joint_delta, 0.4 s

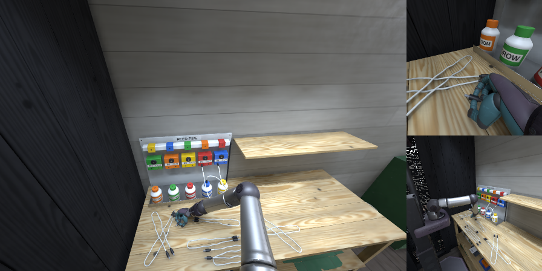R joints 16 89 36 75 37 18 -78, 558 236 -3, -33 41 -85, 79 62 0, 1, tips 17 34 105, 19 56 107, 6 43 71, -10 40 63, -21 39 57. Torso joints 835. Base. Camera 34 142 928, 87 -11 -47, -13 -99 0

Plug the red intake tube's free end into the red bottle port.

R506455489518500521525499t501510495i501491496m500500496r500500496l500500496
